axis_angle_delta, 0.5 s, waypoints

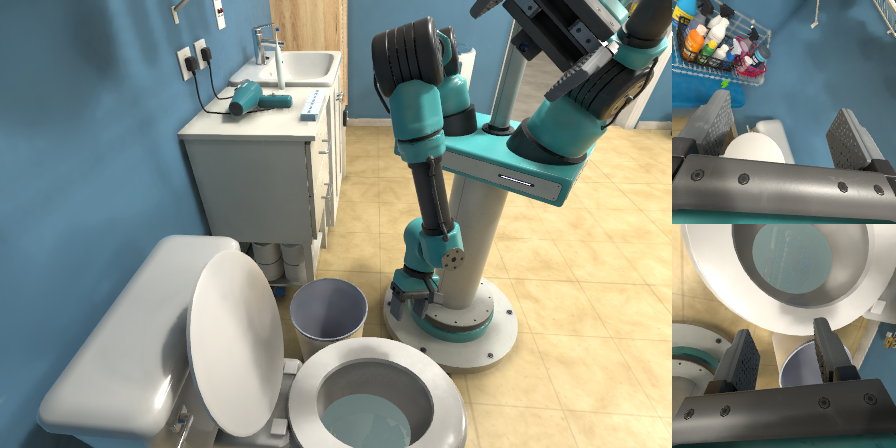R 514 50 173, 37 7 -93, 81 -51 28, 55. L 652 189 799, 98 -7 -18, 5 -80 60, 94. Camera 1040 284 868, -60 -52 -61, -64 77 -2

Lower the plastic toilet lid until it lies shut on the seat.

right position: 3.7 -8.5 8.0; rotation: 0.75 0.34 -0.57 15.4; gripper: 4.7
left position: 0.0 0.0 0.0
